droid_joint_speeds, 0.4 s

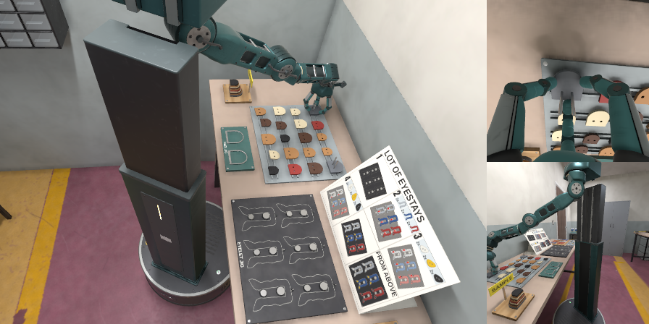R joints 41 52 22 36 -50 116, 553 -345 29, 0 -1 -100, -100 -9 0, 43, tips 0 -29 152, 26 15 152, -26 15 152. Torso joints 778. Base. Camera -567 -360 979, 58 16 -80, 38 -92 10

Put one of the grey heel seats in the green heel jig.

[0.00, -0.12, 0.32, -0.09, -0.16, 0.15, 0.81, 0.000, 0.000, 0.000, 0.000, 0.000, 0.000, 0.000, 0.000, 0.000, 0.000, 0.000, 0.000, 0.000]
